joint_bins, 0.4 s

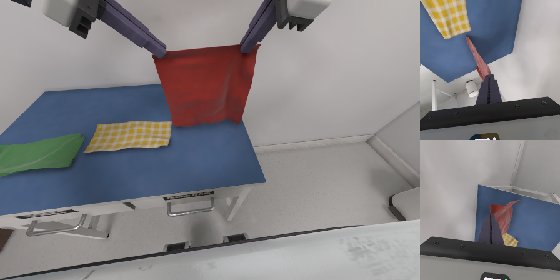R joints 108 43 -70 108 85 -92 -28, 517 -142 1025, 58 18 -80, -81 0 -58, 2. L joints 115 44 -87 95 119 -65 -44, 520 62 1022, 29 -63 -72, 93 0 37, 2. Torso joints 186. Base. Head -7 52. Camera 145 -9 1149, 62 -7 -78, -12 -99 0

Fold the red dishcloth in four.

123 129 120 124 121 138 123 7 119 124 126 120 124 133 120 7 128 128 128 128 128 128
